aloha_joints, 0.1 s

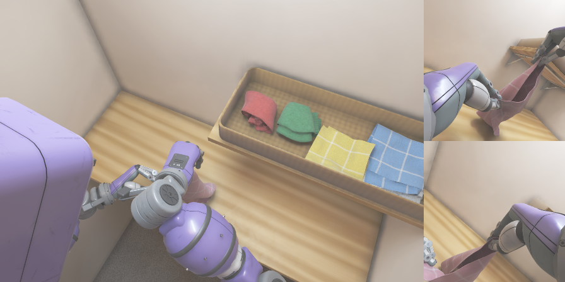R joints 54 17 -55 129 2 -101 50, 436 18 1052, 28 4 -96, 94 19 28, 0, tips 13 40 124, 21 49 125, 3 49 127, -13 47 121. L joints -3 17 -1 103 111 -36 -30, 393 97 921, 23 -94 -25, -95 -16 -28, 0, tips 14 -39 126, 22 -50 126, 4 -48 126, -12 -46 121. Torso joints 505. Base. Camera 183 -213 1748, 42 26 -87, 44 -90 -5
[-0.045, 0.295, -0.020, 1.792, 1.936, -0.632, -0.519, 0.00, 0.014, -0.039, 0.126, 0.022, -0.050, 0.126, 0.004, -0.048, 0.126, -0.012, -0.046, 0.121, 0.945, 0.290, -0.965, 2.248, 0.039, -1.755, 0.871, 0.00, 0.013, 0.040, 0.124, 0.021, 0.049, 0.125, 0.003, 0.049, 0.127, -0.013, 0.047, 0.121, 0.505, 0.000, 0.000, 0.000]

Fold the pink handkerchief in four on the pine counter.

[-0.051, 0.281, 0.014, 1.803, 1.947, -0.655, -0.593, 0.00, 0.017, -0.061, 0.117, 0.020, -0.038, 0.121, 0.005, -0.041, 0.123, -0.012, -0.046, 0.121, 0.883, 0.298, -0.942, 2.274, -0.026, -1.719, 0.998, 0.00, 0.017, 0.059, 0.117, 0.020, 0.038, 0.121, 0.004, 0.041, 0.123, -0.013, 0.047, 0.121, 0.505, 0.000, 0.000, 0.000]
